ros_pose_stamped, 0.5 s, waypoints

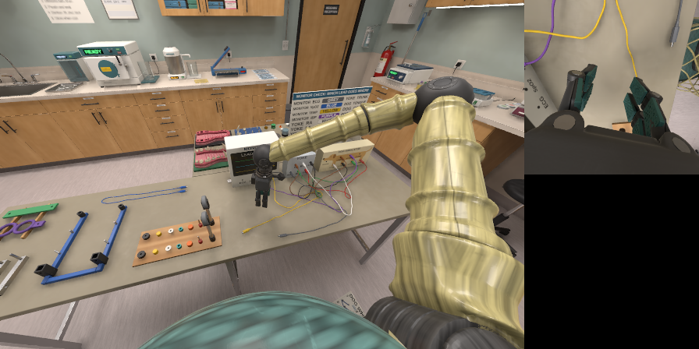R 622 -169 914, 2 2 -100, -89 45 -1, 58. Base. Head -16 42. Camera 130 -25 1515, 72 -21 -67, -28 -96 0
pose: {position: {x: 0.6224, y: -0.1693, z: 0.9139}, orientation: {x: -0.525, y: 0.851, z: 0.005, w: 0.014}}
gripper: {position: 0.0575}
base: {forward: 0.0000, left: 0.0000, turn_left: 0.000}
head: {pan: -0.280, tilt: 0.732}

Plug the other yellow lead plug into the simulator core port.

pose: {position: {x: 0.5683, y: -0.1166, z: 0.8999}, orientation: {x: -0.737, y: 0.676, z: 0.005, w: 0.006}}
base: {forward: 0.0002, left: 0.0000, turn_left: 0.001}
head: {pan: -0.278, tilt: 0.731}
